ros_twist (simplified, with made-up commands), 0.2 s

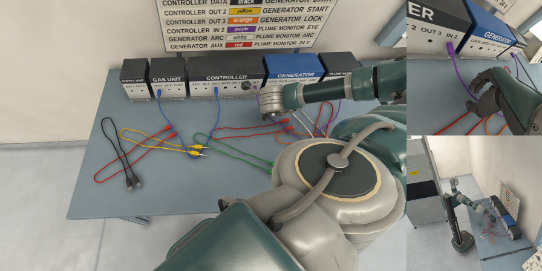R 297 -515 830, 1 0 -100, 18 -98 0, 24, tips 15 27 124, 24 66 125, 7 66 126, -10 40 66, -22 39 59. Base. Head -37 60. Camera 104 -46 1440, 39 -30 -87, -61 -79 0

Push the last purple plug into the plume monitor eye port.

twist: {linear: {x: -0.001, y: -0.001, z: -0.026}, angular: {x: 0.00, y: 0.01, z: 0.00}}
gripper: {position: 0.024}
thumb: {thumb_x: 0.000, thumb_y: 0.000, thumb_z: 0.000}
index: {index_x: 0.000, index_y: 0.000, index_z: 0.000}
middle: {middle_x: 0.000, middle_y: 0.000, middle_z: 0.000}
ring: {ring_x: 0.000, ring_y: 0.000, ring_z: 0.000}
little: {little_x: 0.000, little_y: 0.000, little_z: 0.000}
cmd_vel: {linear: {x: 0.000, y: 0.000}, angular: {z: 0.00}}
head: {pan: 0.00, tilt: 0.00}
